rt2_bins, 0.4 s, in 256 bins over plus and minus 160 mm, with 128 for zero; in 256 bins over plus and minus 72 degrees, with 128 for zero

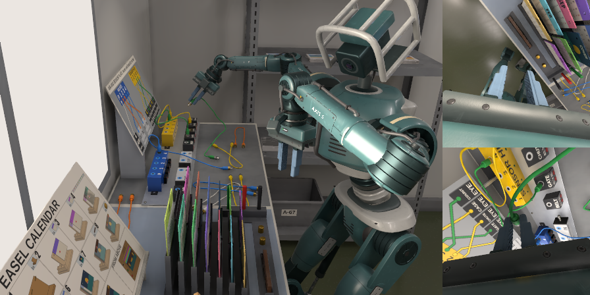R 346 -752 206, 60 -10 -79, -65 52 -56, 14. L 331 165 321, 0 1 -100, 35 -94 -1, 32. Base. Camera 785 1030 807, -28 -87 -41, -95 30 2

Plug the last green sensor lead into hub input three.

0 155 103 150 89 145 149 240 128 128 128 128 128 128 181 128 128 128
